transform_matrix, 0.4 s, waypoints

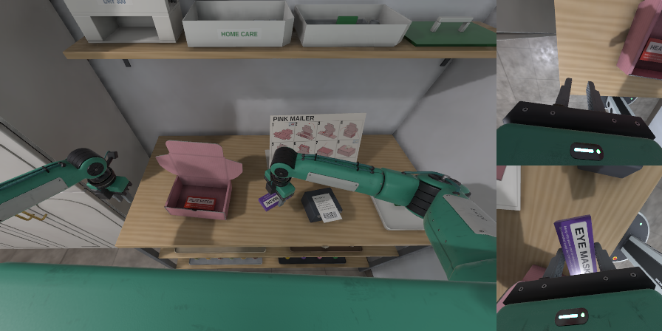R 483 -88 132, -1 0 -100, -84 -55 1, 54. L 446 471 147, -1 0 -100, -9 -100 0, 28. Base. Head 2 52. Camera 130 5 778, 61 2 -79, 4 -100 0
right matrix: 0.550 -0.835 -0.009 0.483 -0.835 -0.550 0.002 -0.088 -0.007 0.006 -1.000 0.132; gripper: 0.054
left matrix: 0.996 -0.086 -0.009 0.446 -0.086 -0.996 -0.002 0.471 -0.008 0.003 -1.000 0.147; gripper: 0.028
base: 0.000 0.000 0.000
head: 0.038 0.909

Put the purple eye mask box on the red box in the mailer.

right matrix: 0.227 -0.974 -0.003 0.473 -0.974 -0.227 0.005 0.080 -0.006 0.001 -1.000 0.128; gripper: 0.052
left matrix: 0.996 -0.086 -0.008 0.446 -0.086 -0.996 -0.004 0.471 -0.008 0.004 -1.000 0.147
head: 0.039 0.908
